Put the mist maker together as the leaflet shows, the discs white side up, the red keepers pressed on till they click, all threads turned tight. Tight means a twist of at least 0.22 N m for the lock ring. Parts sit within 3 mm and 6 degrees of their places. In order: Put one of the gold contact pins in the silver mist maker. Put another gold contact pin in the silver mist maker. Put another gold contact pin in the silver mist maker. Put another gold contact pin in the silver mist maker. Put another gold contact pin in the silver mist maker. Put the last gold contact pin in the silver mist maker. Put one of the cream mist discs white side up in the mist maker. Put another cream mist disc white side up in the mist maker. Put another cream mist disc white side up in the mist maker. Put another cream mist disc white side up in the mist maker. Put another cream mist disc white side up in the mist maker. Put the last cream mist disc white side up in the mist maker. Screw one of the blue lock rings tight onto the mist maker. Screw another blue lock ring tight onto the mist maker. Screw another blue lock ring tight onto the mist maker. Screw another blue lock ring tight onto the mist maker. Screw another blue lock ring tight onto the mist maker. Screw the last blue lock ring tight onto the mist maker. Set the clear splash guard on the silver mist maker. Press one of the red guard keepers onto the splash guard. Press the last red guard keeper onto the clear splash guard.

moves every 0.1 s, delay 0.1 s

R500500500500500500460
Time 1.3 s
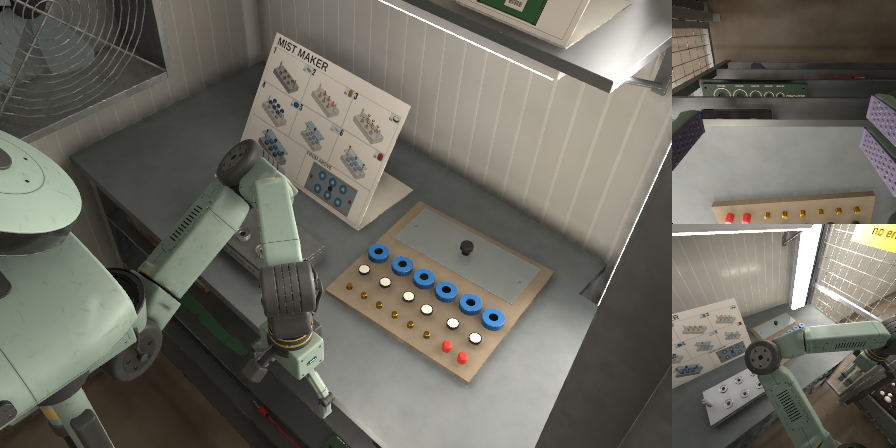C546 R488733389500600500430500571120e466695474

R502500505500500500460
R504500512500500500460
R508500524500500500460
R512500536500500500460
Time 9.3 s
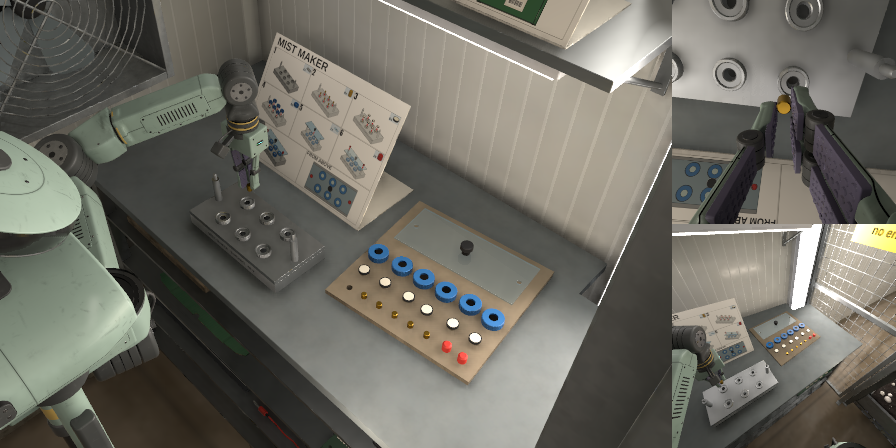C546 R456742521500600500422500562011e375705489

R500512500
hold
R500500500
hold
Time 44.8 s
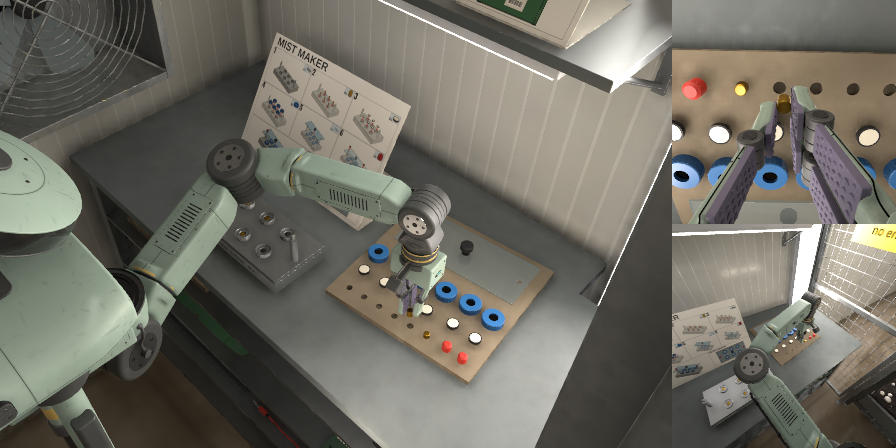C546 R539749445500600500422500562011e458701482

R470469527
R464474532
R460480535e457492515
R458485537e455495514
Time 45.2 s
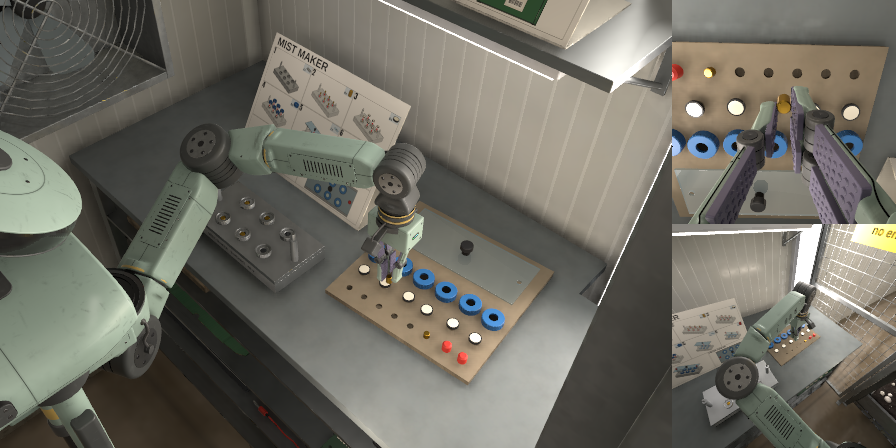C546 R528736455501600500422501562011e445695487

R457489538e453499514
R456492539e453502512
R457495538
R456498539
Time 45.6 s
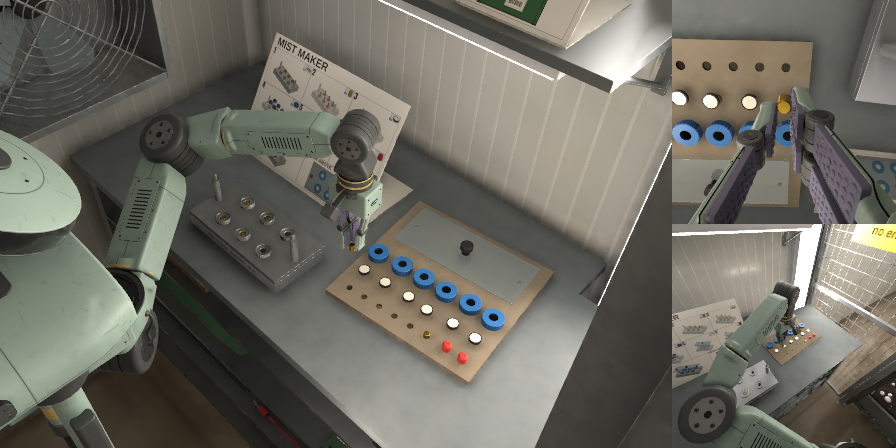C546 R510731470501600500422501562011e426694492

R456500539
R457503538
R459510536
R462519533e458507498
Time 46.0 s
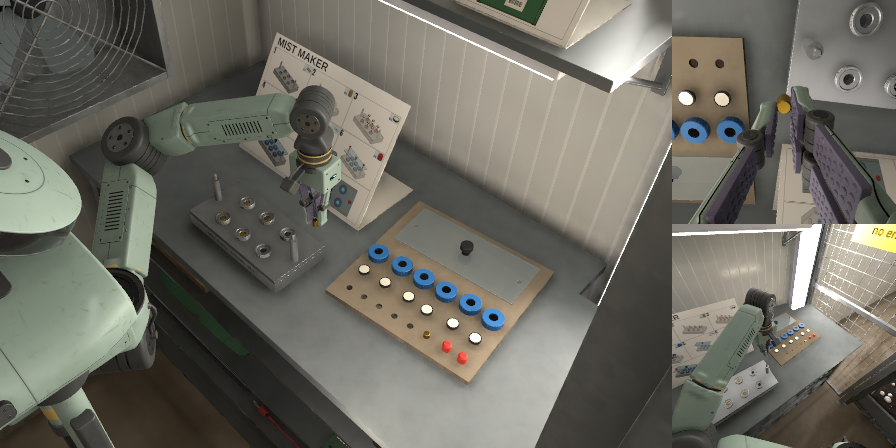C546 R492730485501600500422501562011e407699495

R471529526e463504496
R480536518e473509498
R490534509e485513501
R496524504e494511502
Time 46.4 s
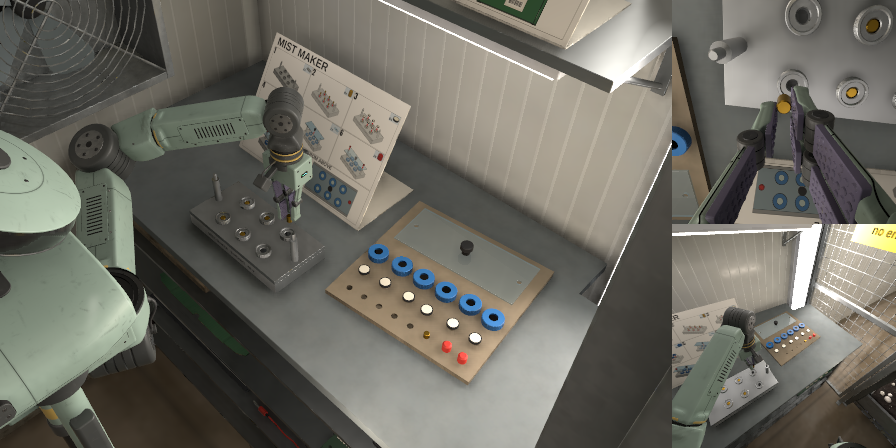C546 R480741496500600500422500562011e392703495

R500511500
R500504500
hold
hold
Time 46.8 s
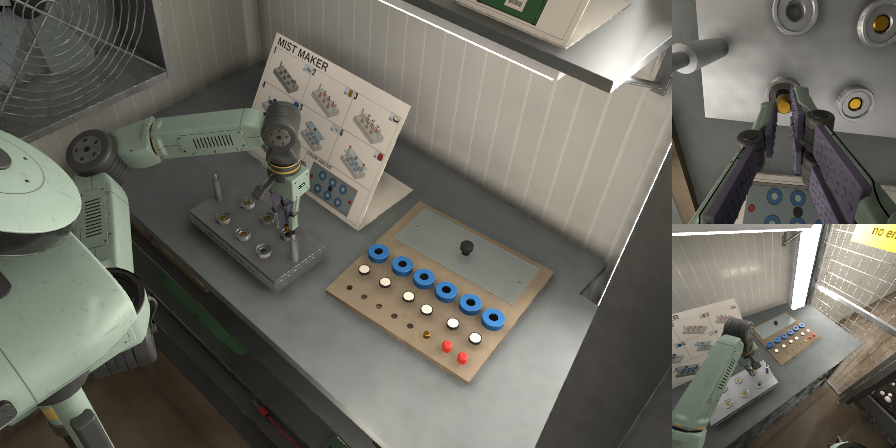C546 R479748497500600500422500562011e390706495

R500500499
R500501499
R500503500
R500505501
R500506500
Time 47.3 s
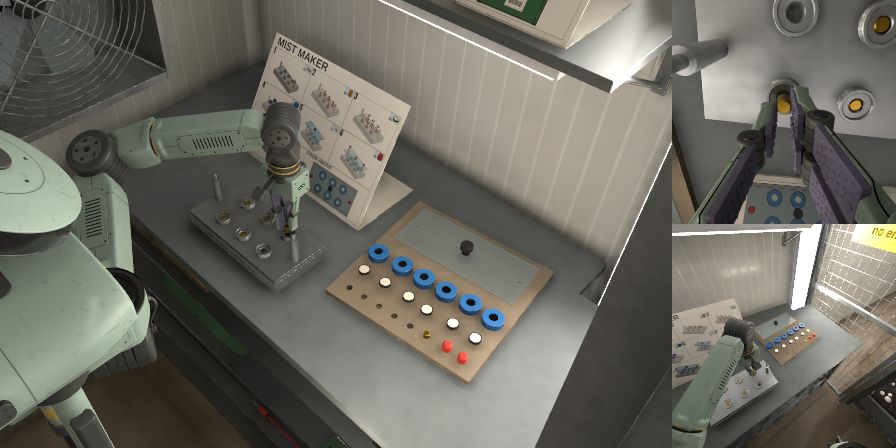C546 R479748497500600500422500562011e390706495

R500506500
R500505500
R500504500
hold
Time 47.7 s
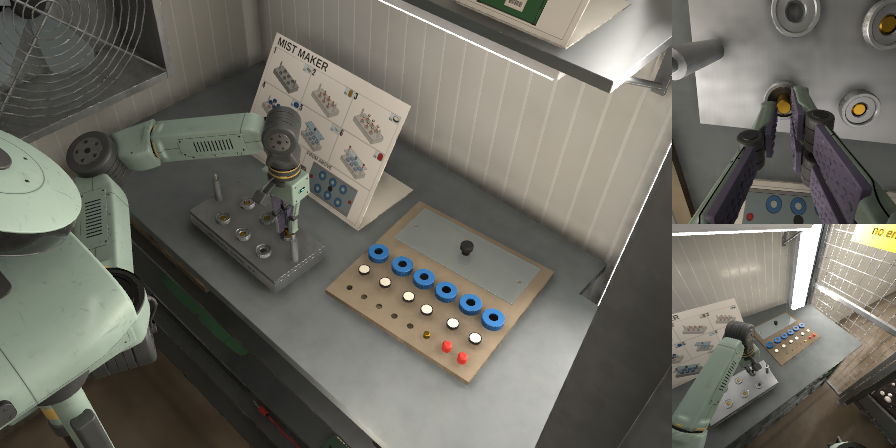C546 R479751497500600500422500562011e390707495

hold
R500500500500500500510
R500500500500500500509
hold
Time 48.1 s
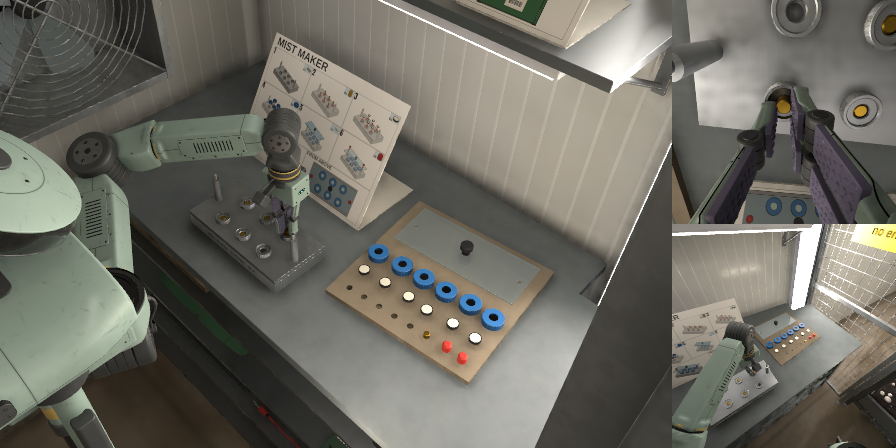C546 R479751497500600500422500562011e390708496

hold
hold
R500495500
R500486500
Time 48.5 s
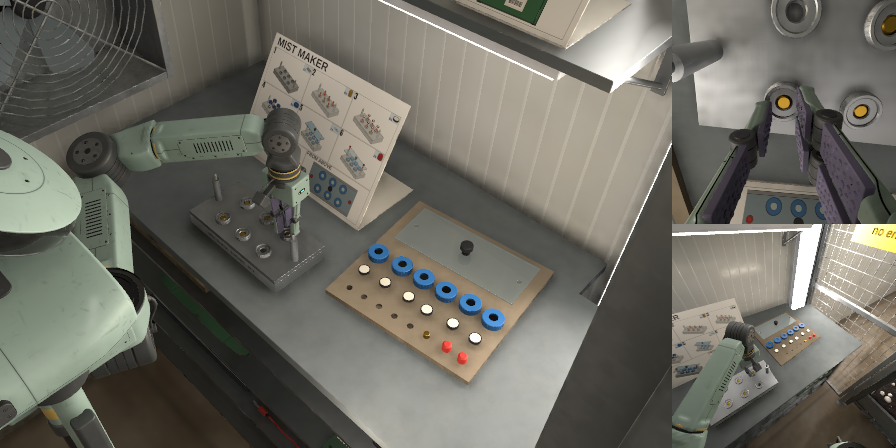C546 R479751497500600500422500562020e390708496

R503474498
R507462494
R515459487
R524464479500500501503
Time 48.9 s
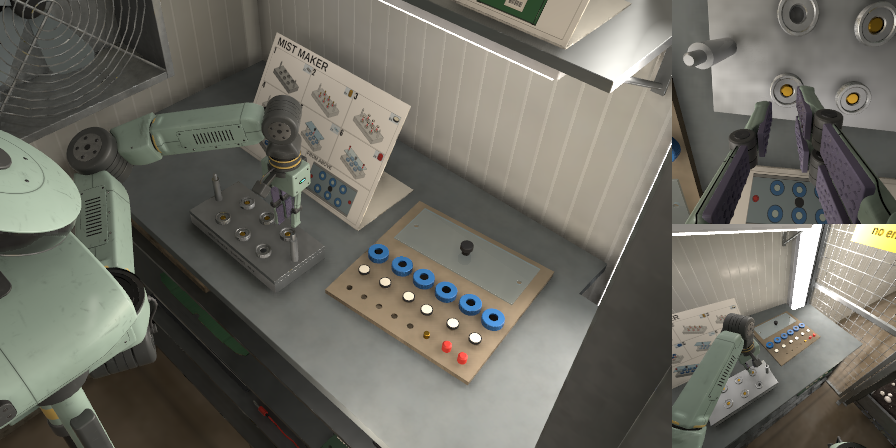C546 R480742496500600500422500562020e392703495

R535475470
R543486462
R548495458e548484494
R549499457e549486492
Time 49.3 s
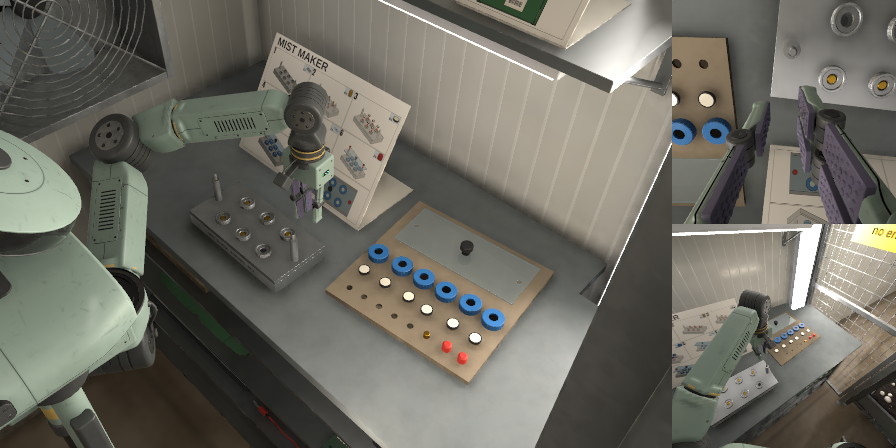C546 R493730485499600500422499562023e407695493

R550500456e552490490
R550501456e556501491
R550504456e559509490
R551507457
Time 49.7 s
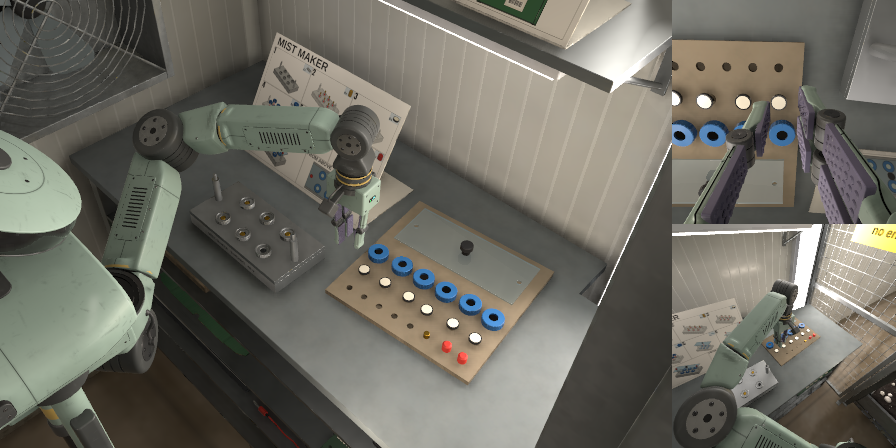C546 R514730467499600500422499562023e430691490

R550511457
R548515458
R544523461
R539530467
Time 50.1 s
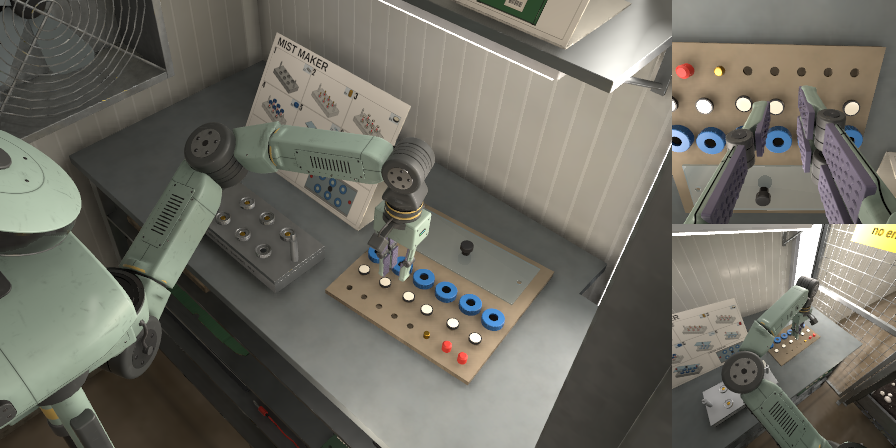C546 R534734449499600500422499562023e453693482

R530536475
R520539483
R511535492
R505529497
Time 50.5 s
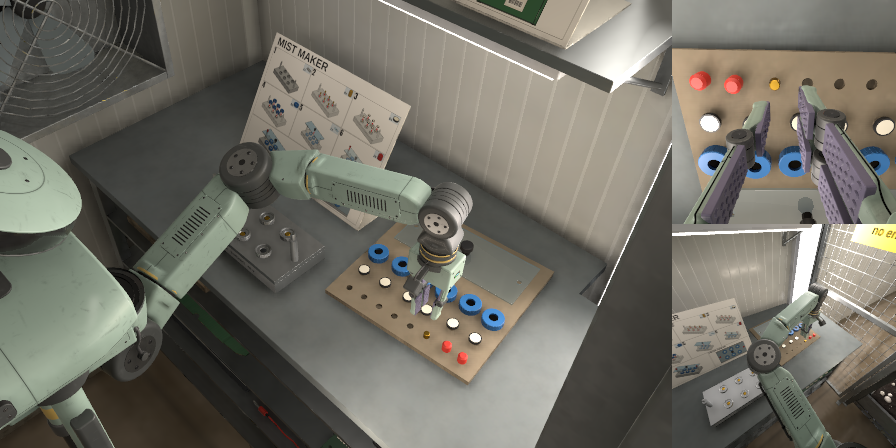C546 R547747438499600500422499562023e466699476

R501517500
hold
R500501501
hold
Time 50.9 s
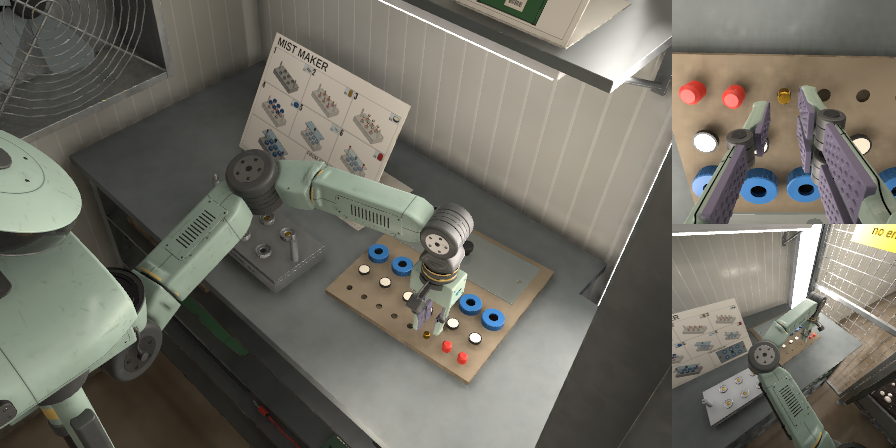C546 R548755437499600500422499562023e468703477

hold
hold
R500504500
R499508500
R499511500
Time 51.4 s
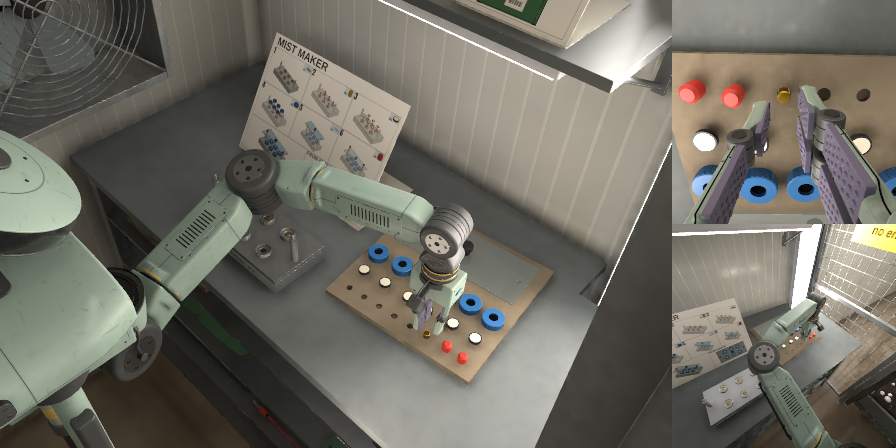C546 R548756437500600500422500562023e468703477

R500509500
R500507500
R500505500
hold
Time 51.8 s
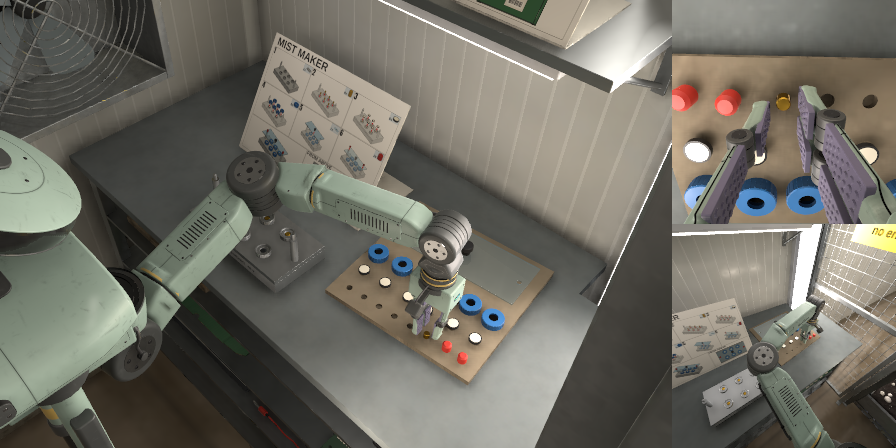C546 R548759437499600500422499562023e468705477

R500501500
R500500500500500499485
hold
hold
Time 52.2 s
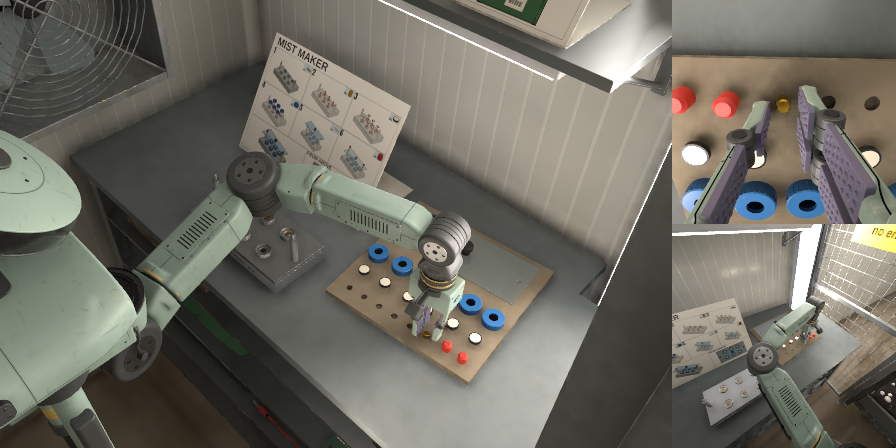C546 R548760437500600500422500562022e467705478

hold
hold
hold
R500500500500500500497
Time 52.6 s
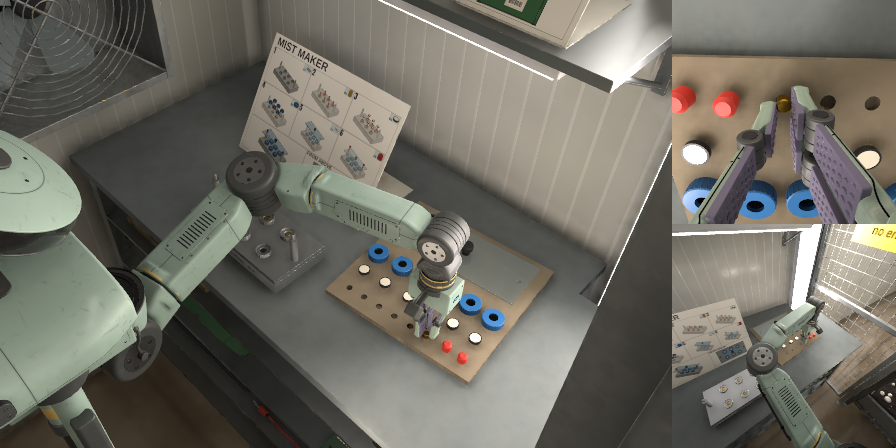C546 R548760437500600500422500562011e467705478

R500500500500500500497
R500500500500500500497
R500500500500500500504
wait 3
R500491500
R499481500
R494468503
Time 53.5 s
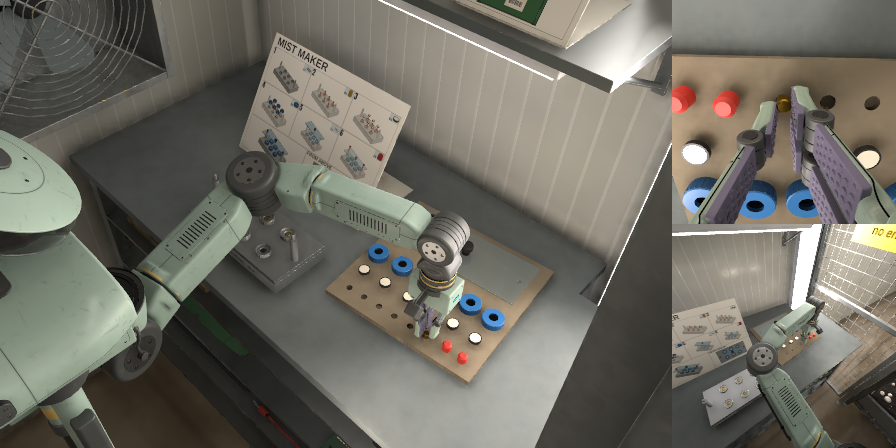C546 R548759437500600500422500562011e467705478

R488461507
R478459513
R469462519
R459467525
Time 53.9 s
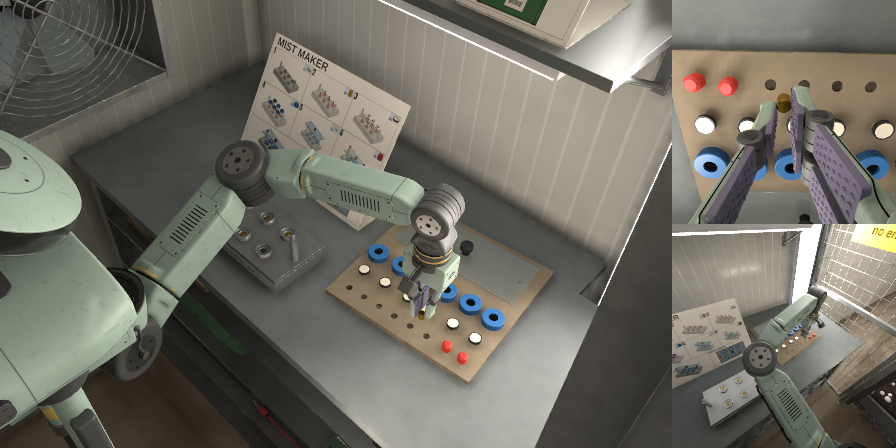C546 R543745440501600500422501562011e462698478

R453471529
R447478532e447490520
R443483534e442493520
R440488535
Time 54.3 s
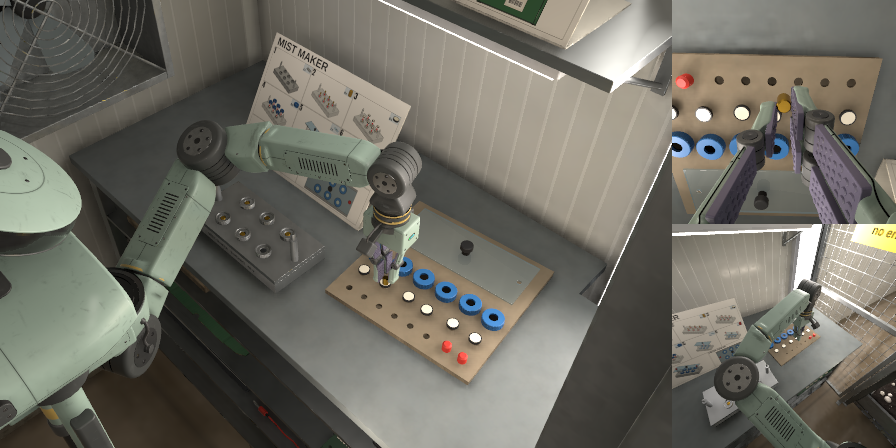C546 R525732451501600500422501562011e444693486

R440491536
R441495536
R440497536
R440500536
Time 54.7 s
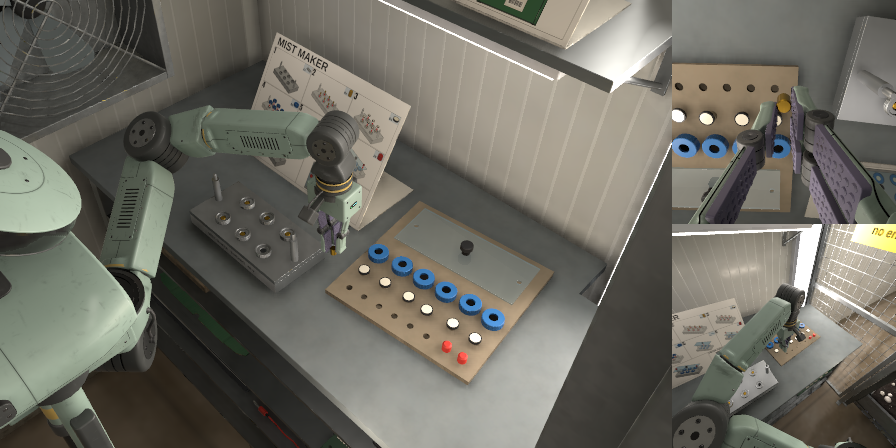C546 R501728465501600500422501562011e418694493

R441503536e439514500
R445512533e437507492
R452523528e443509490
R467534520e456508490
